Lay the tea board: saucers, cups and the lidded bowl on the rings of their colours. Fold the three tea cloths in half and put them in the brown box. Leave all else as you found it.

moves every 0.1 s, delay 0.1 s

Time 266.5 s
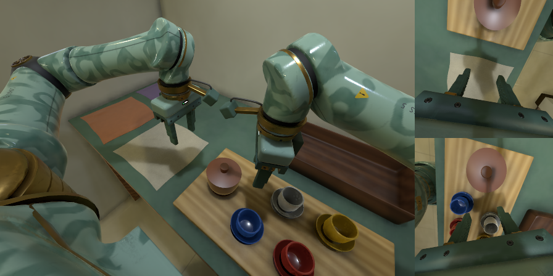C546 R527574299500600499527501596055e584538258 L483576330500600500438500422056e413537334 E538545

R485502504500520500500e488500506
R485502504501519500500e488499506
R486502504501518500500
R491501502500512501500
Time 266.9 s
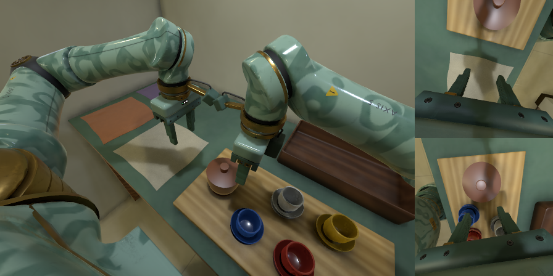C546 R522575301500600499551500586055e578538260 L483576330500600500438500422056e413537333 E538545

R496500501
hold
hold
E499500
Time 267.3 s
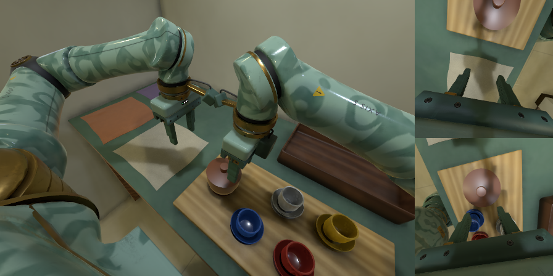C546 R519576302499600500563500578055e576539261 L483576330500600500438500422056e413537333 E538545

E484502
E460505
E439508
E437508
E455506
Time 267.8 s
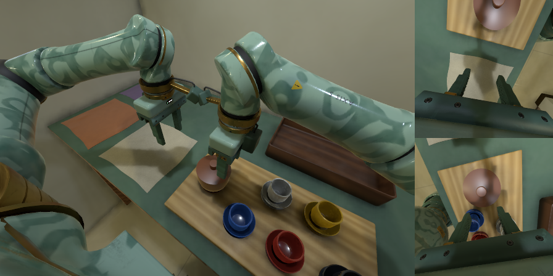C547 R510575304499600500552500585055e572539271 L471576327500600500448500415056e401536322 E531546

hold
hold
hold
hold
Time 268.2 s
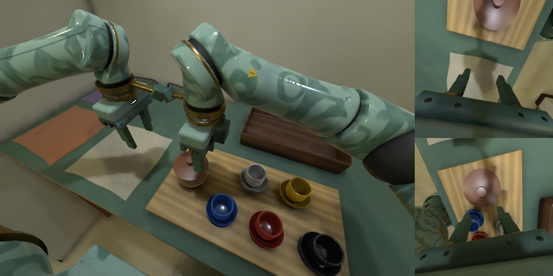C548 R498575305500600500539501592055e565539281 L457575322500600500461500408056e388536306 E522547

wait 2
B500501500
B500506500
B500516500
B500526500
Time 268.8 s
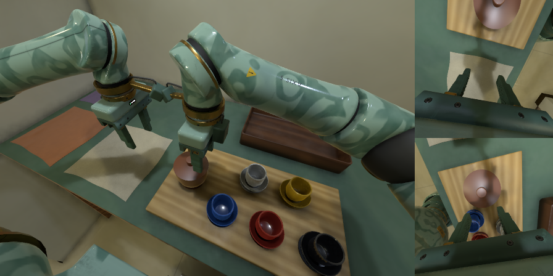C548 R498575305499600500538500592055e565539282 L456575322500600500462500408056e388536306 E522547

R498500500 B500536500
L499500500 B500543500
B500549500
B500552500
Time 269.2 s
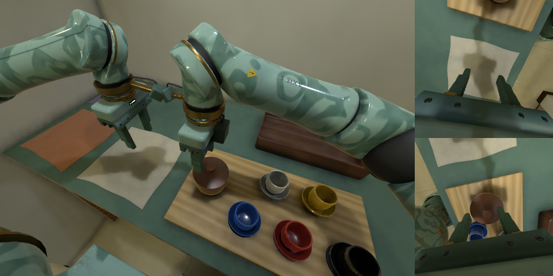C548 R498575305499600500538500592055e567539281 L456575322500600500462500408056e390536305 E522547

B500553500
B500551500
B500547500
B500540500
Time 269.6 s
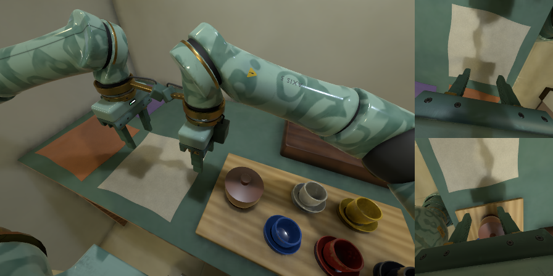C548 R498575305500600500538501592055e567539281 L457575322500600500462500408056e390536305 E522547

B500532500
B500522500
B500511500
hold
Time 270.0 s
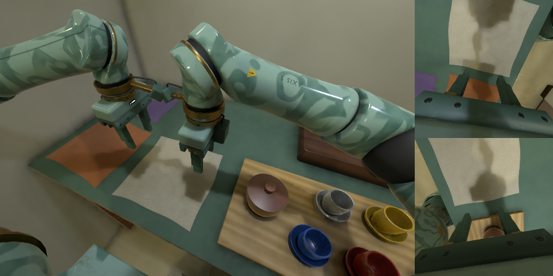C548 R498575305500600500538500592055e566539281 L457575322500600500462500408056e389536306 E522547

hold
hold
hold
hold
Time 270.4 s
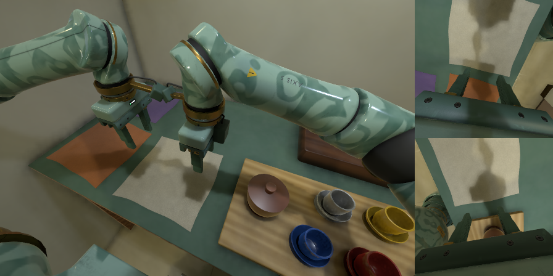C548 R498575305500600500538500592055e565539282 L456575322500600500462500408056e388536306 E522547

hold
R499508500 L498508500
R497517501 L496518501
R495527502500499500500 L494527502500499500500
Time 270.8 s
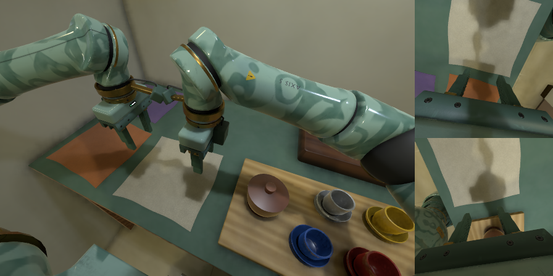C548 R498577305500600500538501592055e565539282 L456578322500600500462500408056e387537306 E522547

R494532502 L493532503
R494536502501499500500 L492535503
R494536502501499499500 L493536503500499500500
R495534501 L494534502
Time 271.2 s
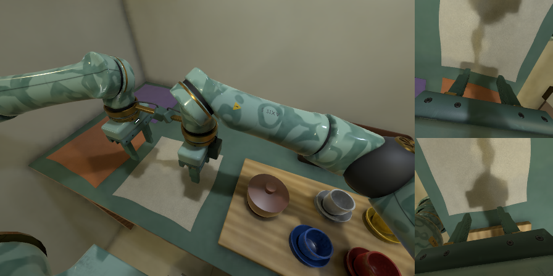C548 R496591306500600500537500593055e563548281 L453591323500600500463500407056e385541303 E522547

R496531500500499500500 L496532501
R498527500 L498527501
R500523500 L499523500
R500517499 L499518500
